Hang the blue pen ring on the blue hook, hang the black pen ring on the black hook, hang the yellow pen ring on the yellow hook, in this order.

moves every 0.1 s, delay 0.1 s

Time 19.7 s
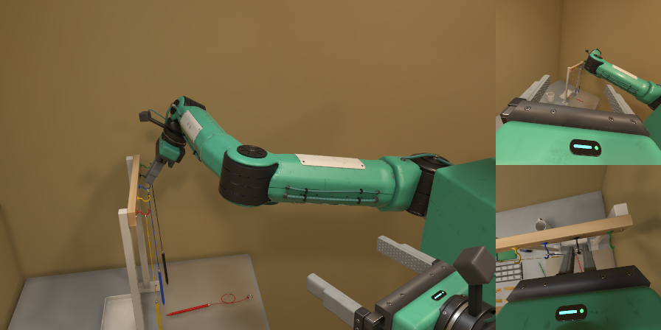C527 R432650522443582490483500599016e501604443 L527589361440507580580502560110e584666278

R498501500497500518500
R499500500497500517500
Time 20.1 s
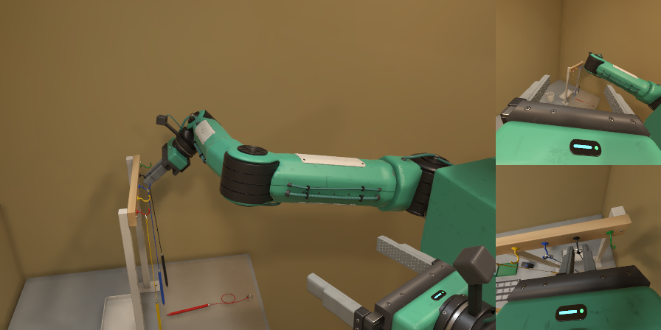C527 R431651522424564487483500599016e501603442 L527589361440507580580502560110e584666278

Re500498501
hold
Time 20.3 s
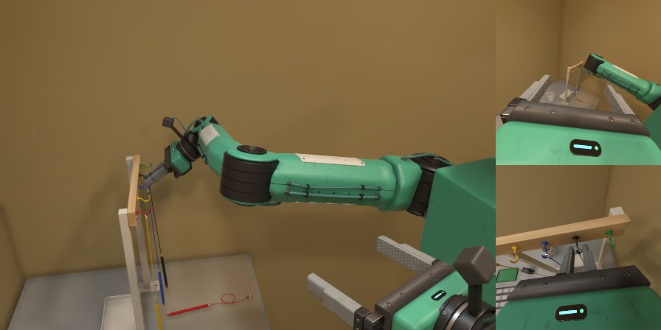C527 R431651522419558486483500599016e501603442 L527589361440507580580502560110e584666278

hold
hold
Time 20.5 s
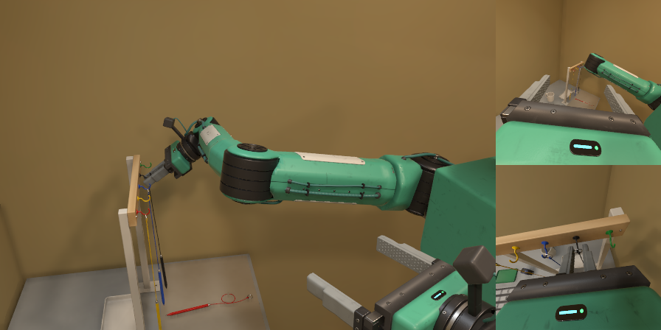C527 R430651522419557486483499599016e501602443 L527589361440507580580502560110e584665278

hold
hold
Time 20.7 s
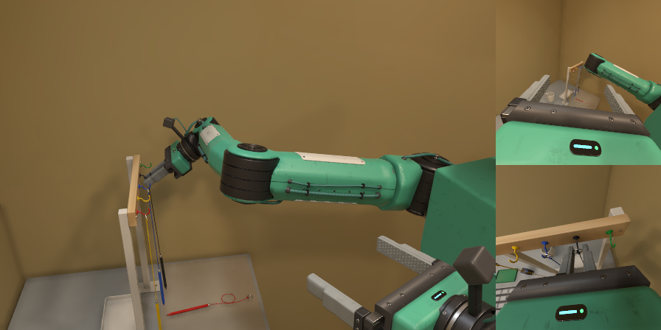C527 R430651522419557486483499599016e501602443 L527589361440507580580502560110e584666278

R502498500500500500518
hold
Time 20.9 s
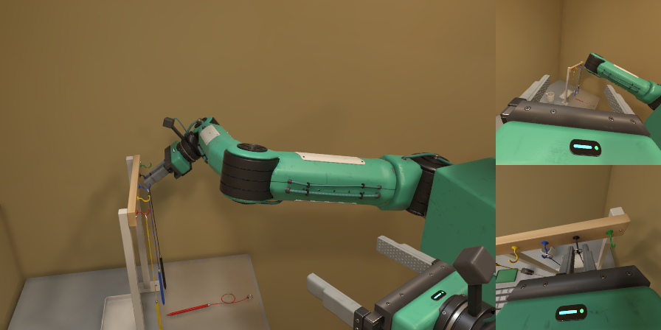C527 R430651522419557486483499599016e501602443 L527589361440507580580502560110e584666278

hold
R501499500
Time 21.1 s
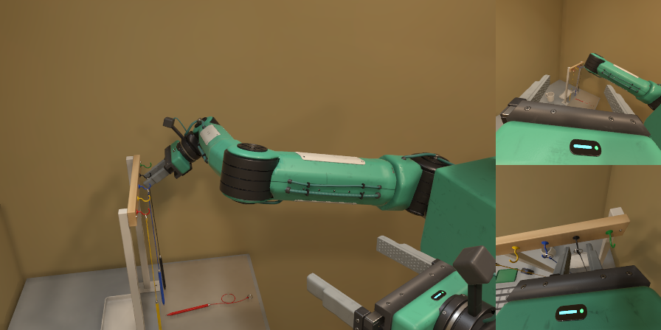C527 R431651522419557487483499599034e502602443 L527589361440507580580502560110e584666278

R502499500
R504499500
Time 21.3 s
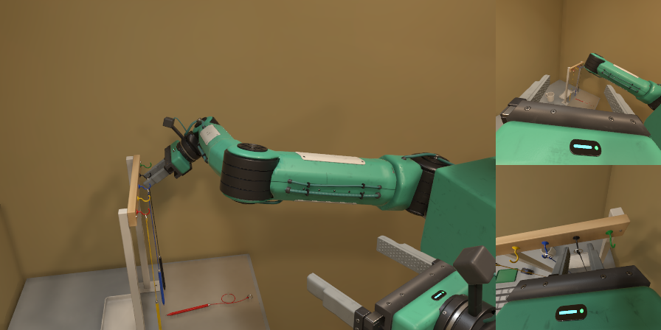C527 R430651522419557486483499599034e502602443 L527589361440507580580502560110e584666278

R508498500
R514496500
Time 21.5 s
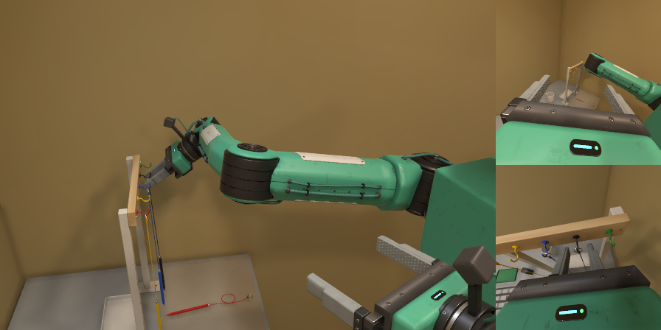C527 R431651522419558486483499599034e502602443 L527589361440507580580502560110e584666278

R518495498
R521495492
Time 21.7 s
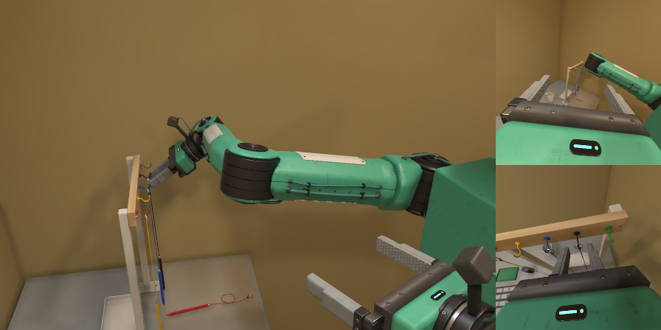C527 R434650522419557487483499599034e502602442 L527589361440507580580502560110e584666278

R521496482
R518497469
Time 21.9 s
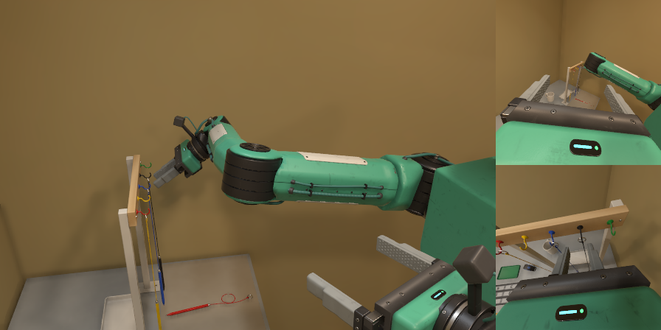C527 R439650520419557487483499599034e503601440 L527589361440507580580502560110e584666278

R515498461
R513499457e518497460
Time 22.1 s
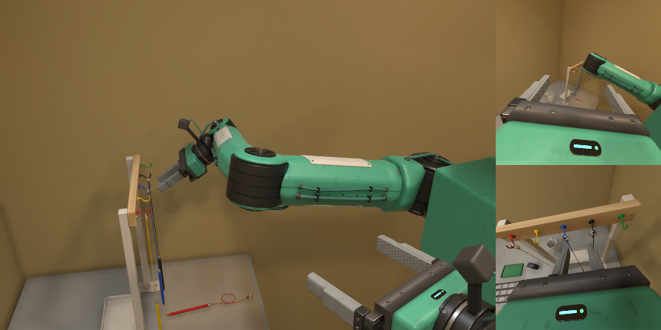C527 R442649512419557487483499599034e505600433 L527589361440507580580502560110e584666278

R511499457
R508499458
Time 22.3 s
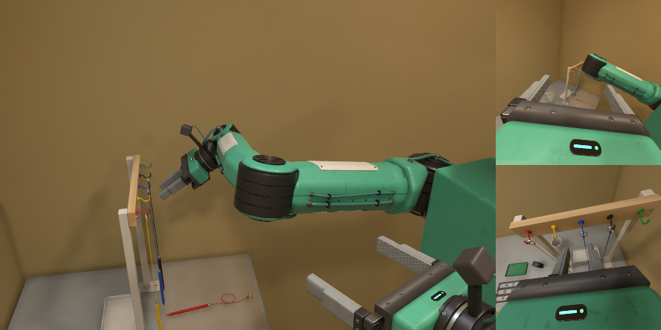C527 R444649503419557487483499599034e508600425 L527589361440507580580502560110e584666278

R506500458
R503500457e525501463
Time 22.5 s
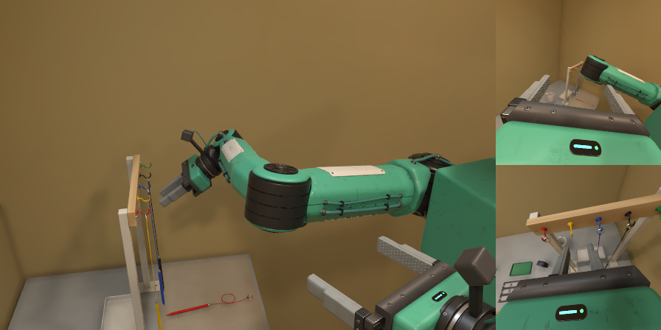C527 R446649494419557487483499599034e513600416 L527589361440507580580502560110e584666278

R499500462
R496501471
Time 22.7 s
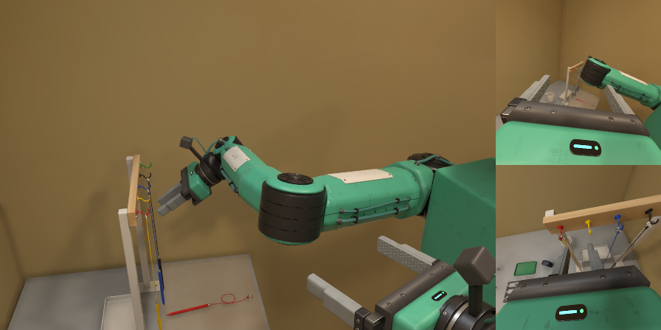C527 R446649483419557487483499599034e521600405 L528589361440507580580502560110e584666278

R496503483e510501487
R498502493
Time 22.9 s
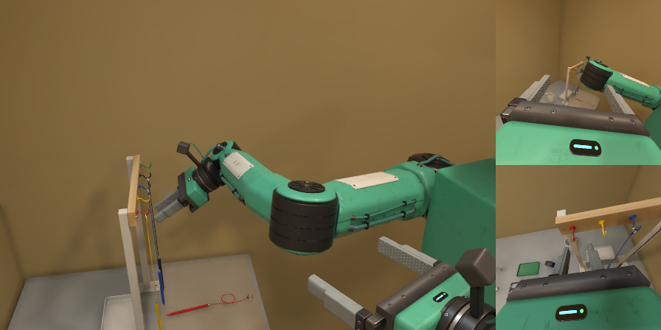C527 R445650479419557487483499599034e522600403 L528589361440507580580502560110e584666278

hold
hold
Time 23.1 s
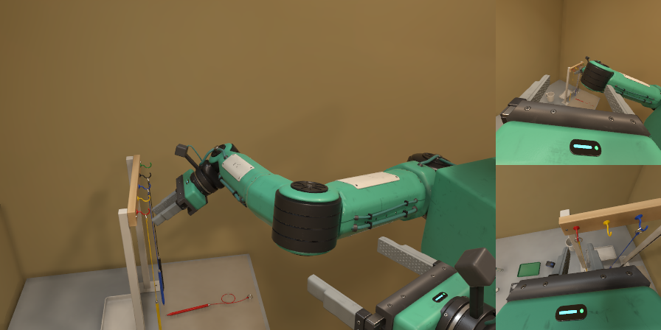C527 R444650478419557487483499599034e523600402 L527589361440507580580502560110e584666278

hold
R501499501
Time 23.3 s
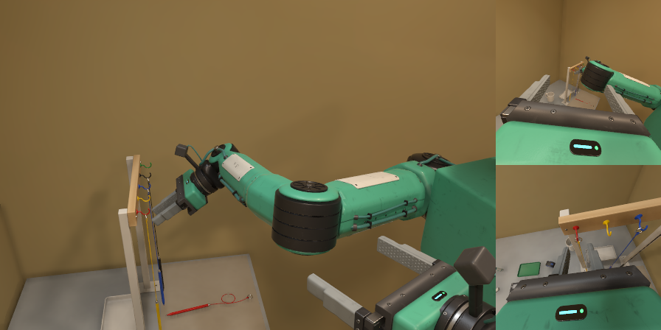C527 R444650478419557486483499599034e523600402 L528589361440507580580502560110e584666278

hold
R500499502
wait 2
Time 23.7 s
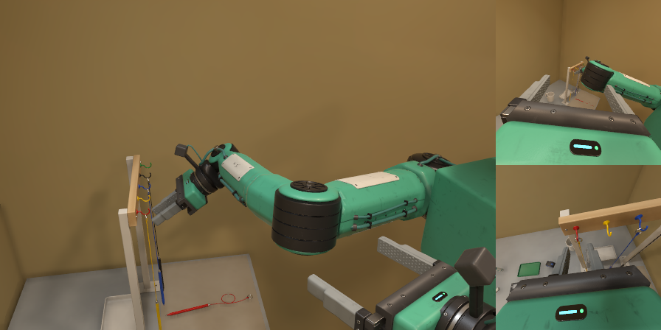C527 R444650478419557486483499599034e523600402 L528589361440507580580502560110e584666278

hold
hold
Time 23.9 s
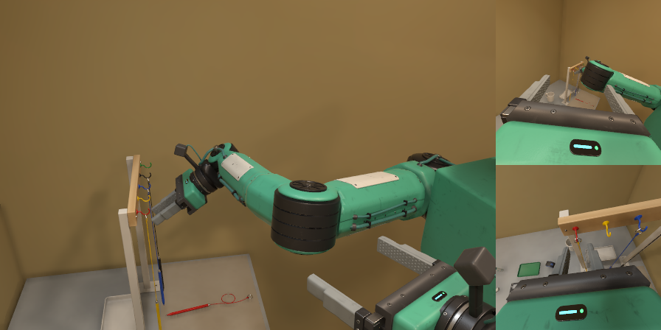C527 R444650478419557486483499599034e523600402 L527589361440507580580502560110e584666278

R498500501
R495501500
R491501499
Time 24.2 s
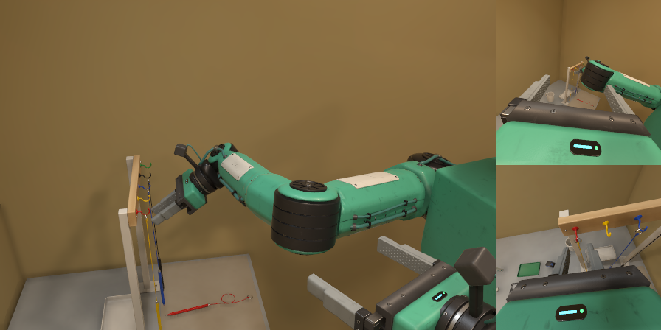C527 R444650478419557486483499599034e523600403 L528589361440507580580502560110e584666278

R488501499
R489501500
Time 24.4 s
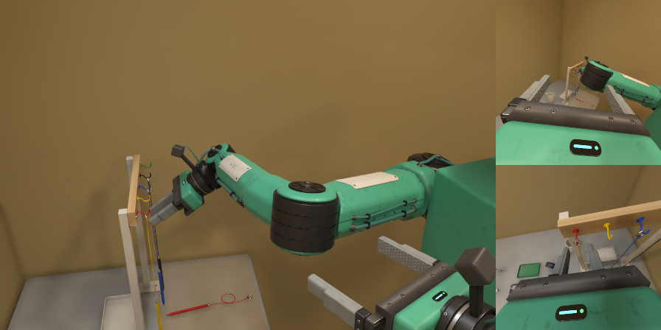C527 R442651478419557486483499599034e522601403 L528589361440507580580502560110e584666278

R493501500
R497500500
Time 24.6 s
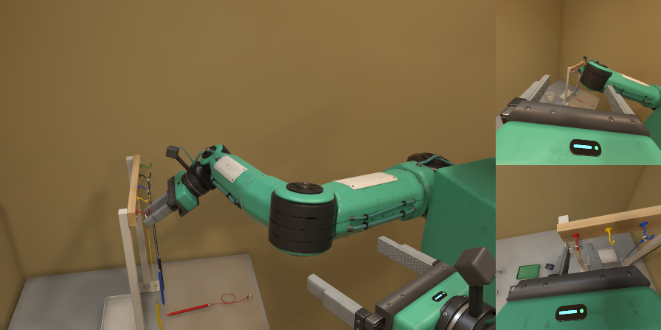C527 R439651478419557486483499599034e522601403 L527589361440507580580502560110e584666278

hold
hold
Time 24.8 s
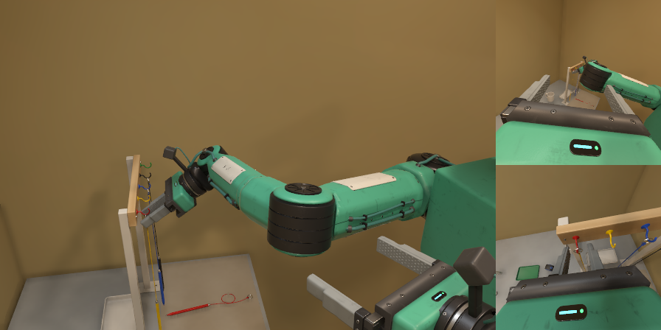C527 R438651477419557486483499599034e522602403 L527589361440507580580502560110e584666278

R501499501500500500496
R501499501
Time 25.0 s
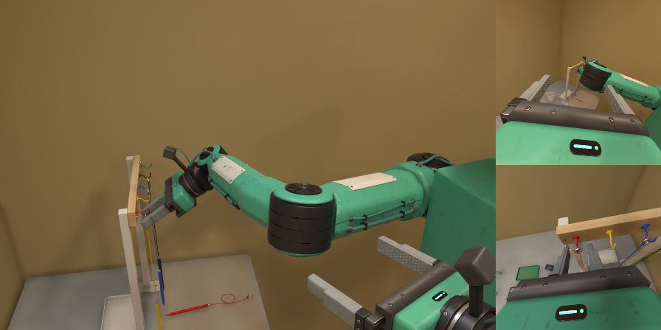C527 R438651477419557486483499599034e522602403 L528589361440507580580502560110e584666278

hold
hold
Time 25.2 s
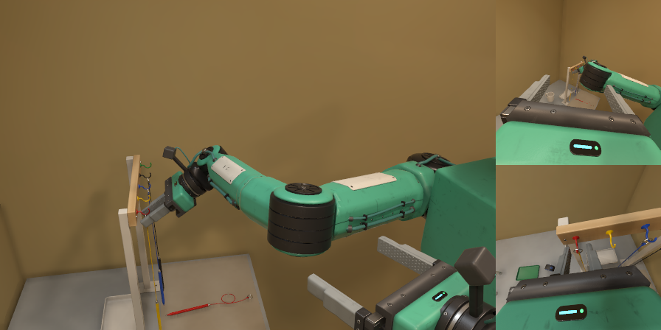C527 R438651477419557487483499599030e522602404 L528589361440507580580502560110e584666278

R501499501499500500481
hold
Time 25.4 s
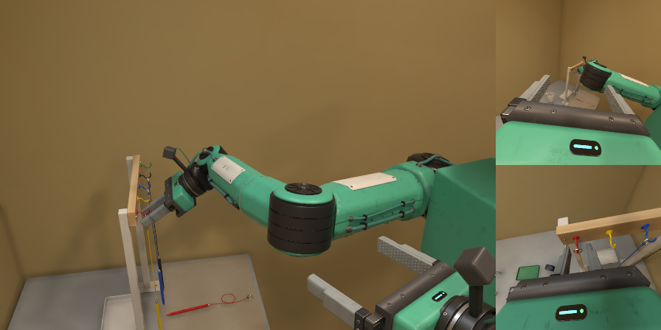C527 R438651477419557486483499599020e522602404 L527589361440507580580502560110e584666278

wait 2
R502499500500500500493
hold
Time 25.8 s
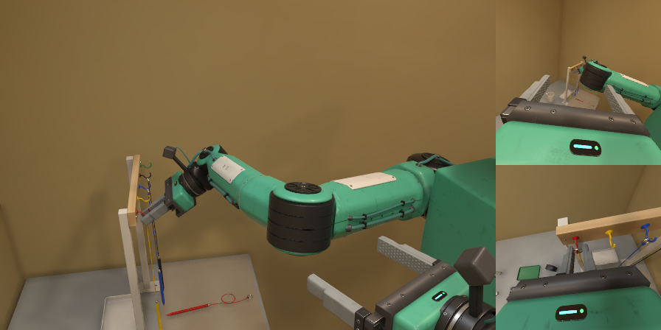C527 R438651477419557486483500599016e521601404 L527589361440507580580502560110e584666278

hold
hold
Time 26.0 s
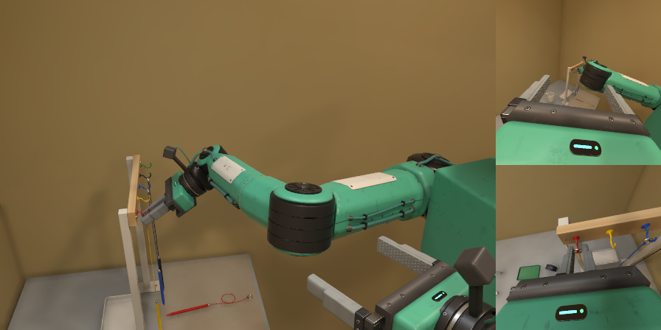C527 R438651477419557486483500599016e522601404 L527589361440507580580502560110e584666278

R501498501501500494500
R502497501502500488500
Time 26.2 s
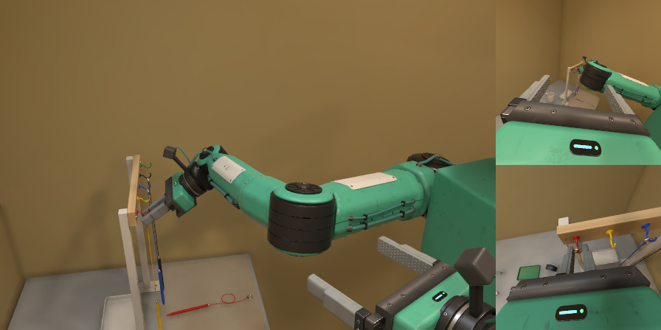C527 R438651477419557486483500599016e522601404 L528589361440507580580502560110e584666278

R503497501503500484500e501488503
R505497501503500483500
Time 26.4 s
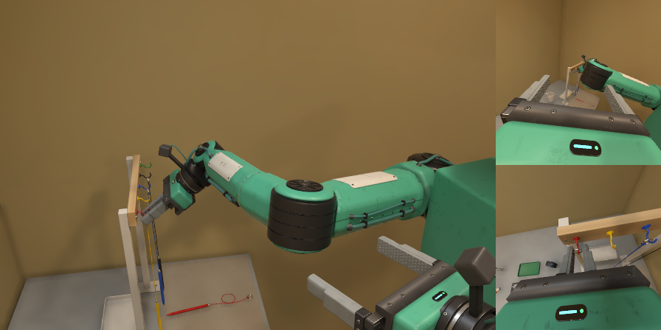C527 R438651477425564487483500599016e522600404 L528589361440507580580502560110e584666278

R505497501503500482500
R505497502503500481500
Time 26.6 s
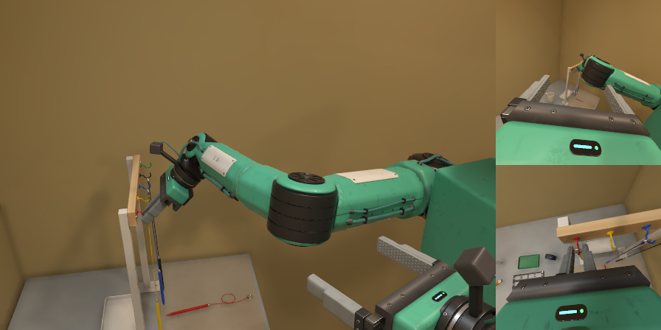C527 R439650477433574489483500599016e522597405 L527589361440507580580502560110e584666278

R505496502503500481500
R505496502503500481500
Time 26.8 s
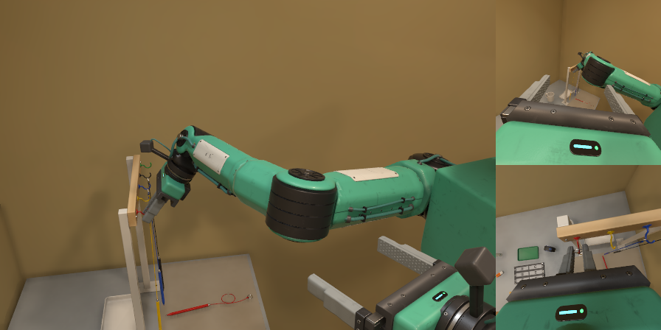C527 R440650477444582491483500599016e521596406 L528589361440507580580502560110e584666278

R504496501503500485500
R504495501502500488500
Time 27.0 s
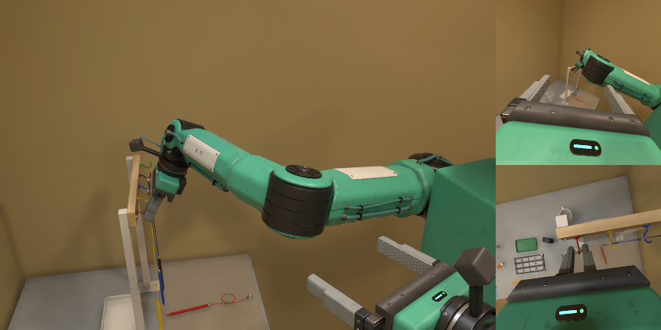C527 R440649478456590493483500599016e520596408 L527589361440507580580502560110e584666278

R504494501
R504493501500500498500
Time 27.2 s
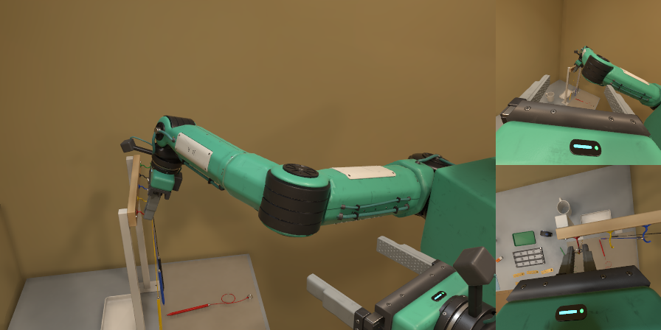C527 R441648478465593494484500599016e519596409 L527589361440507580580502560110e584666278

R505492501
R507492502
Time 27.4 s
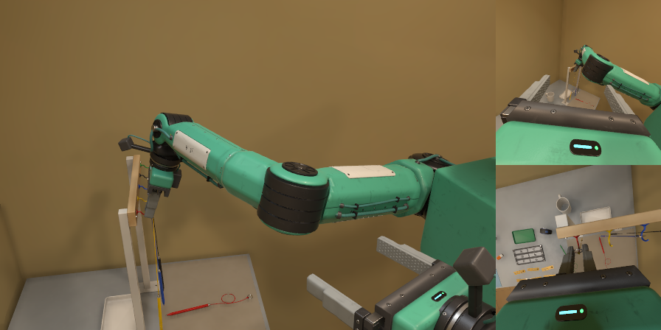C527 R441647478466594495484500599016e519595409 L527589361440507580580502560110e584666278

R509492506
R510491510
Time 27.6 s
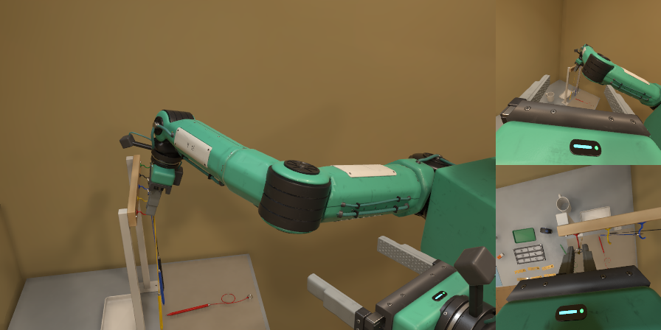C527 R443645478466594495484500599016e519595409 L528589361440507580580502560110e584665278

R508493514
R505495517
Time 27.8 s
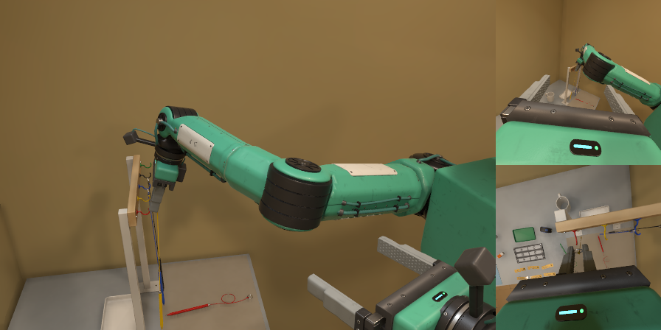C527 R445644480466594495483500599016e520593410 L528589361440507580580502560110e584666278

R502497518
R500499519
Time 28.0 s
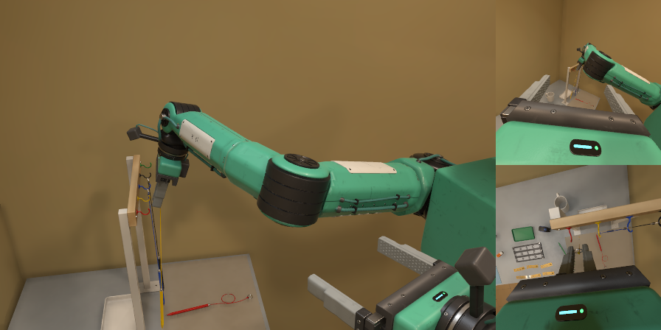C527 R446643483466594495484500599016e519593412 L528589361440507580580502560110e584666278

R497500518
R495501517
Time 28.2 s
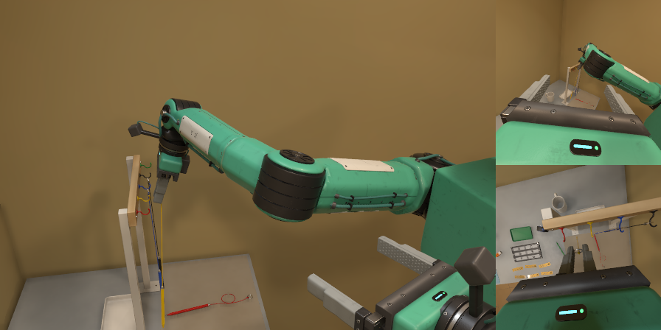C527 R445643487466594495484500599016e517592414 L527589361440507580580502560110e584666278

R492503513
R490505510
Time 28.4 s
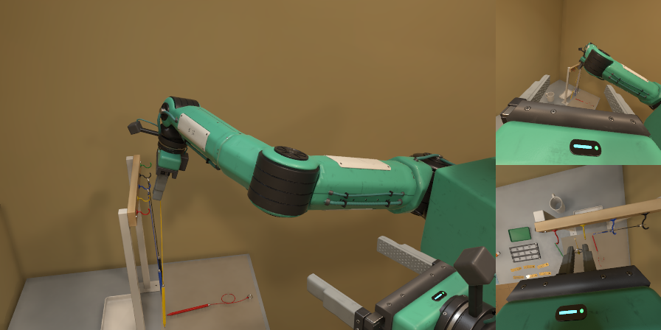C527 R444643490466594494483500599016e515592417 L527589361440507580580502560110e584666278

R493504505
hold
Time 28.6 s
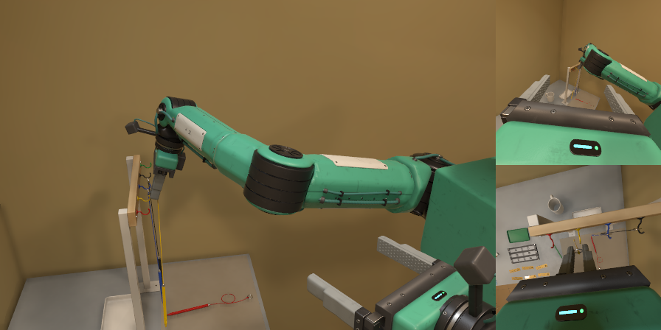C527 R441644493467594495484500599016e513593421 L527589361440507580580502560110e584666278

hold
hold
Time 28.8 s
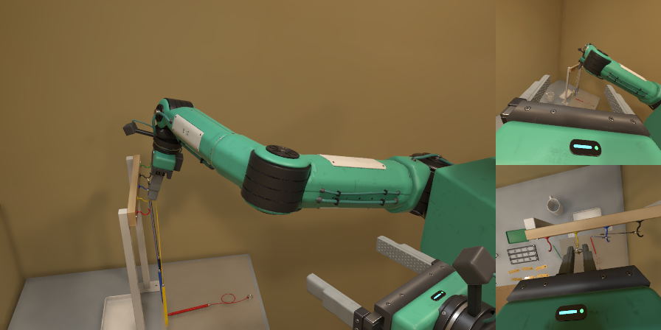C527 R441645493467594495484500599016e513593421 L527589361440507580580502560110e584666278

hold
hold
